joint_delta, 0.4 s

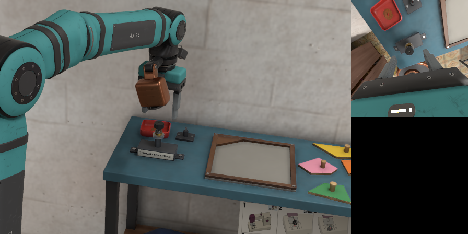R joints 39 2 99 0 79 171, 540 -391 129, 0 -1 -100, -51 -86 1, 70. Camera -778 -137 787, 87 -20 -45, -18 -98 7

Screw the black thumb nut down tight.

R499498462500541500500
